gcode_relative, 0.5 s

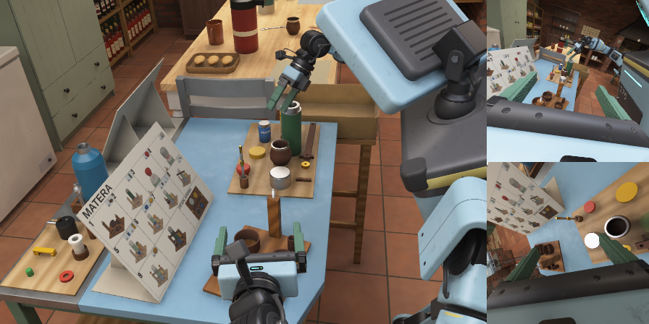R 509 -372 265, 47 40 -79, -14 -85 -51, 110. L 406 281 384, 21 -98 -7, -98 -21 5, 110. Base. Camera 254 812 909, 25 -78 -57, -96 -25 -8

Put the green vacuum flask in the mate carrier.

T1 G91 G1 X-5.0 Y-75.9 Z-23.7 A-18.2 B5.8 C-21.1 S110.0
